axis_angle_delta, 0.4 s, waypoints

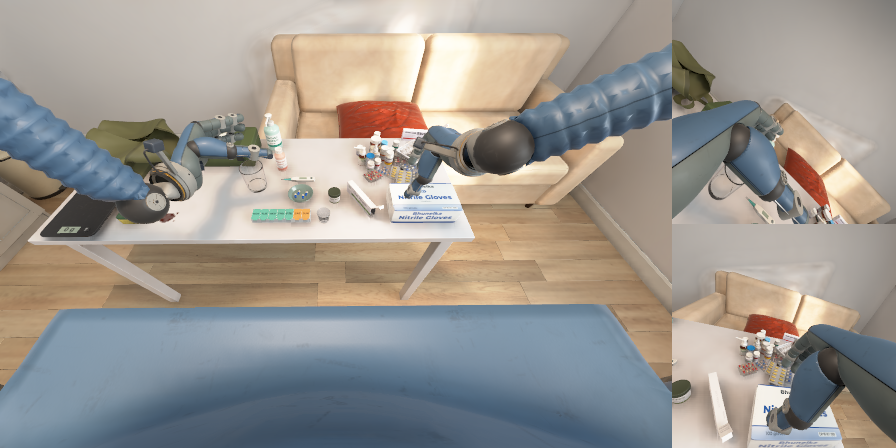R 609 -236 145, 22 20 -95, 94 -31 15, 98, tips 26 13 198, 37 138 200, 7 137 200, -22 138 194. L 675 237 232, 58 -78 -23, -81 -59 -3, 154, tips 26 17 196, 37 -167 199, 7 -168 200, -22 -169 194. Camera 92 -1 609, 59 -1 -81, -1 -100 0

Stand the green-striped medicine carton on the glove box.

right position: 1.0 7.3 -0.2; rotation: -0.05 0.05 -1.00 18.9; gripper: 6.6; thumb: 0.0 1.5 0.0; index: 0.0 -1.9 0.0; middle: 0.0 -2.0 0.0; ring: 0.0 -2.0 0.0
left position: 0.0 0.1 0.0; rotation: -0.25 -0.58 -0.78 0.2
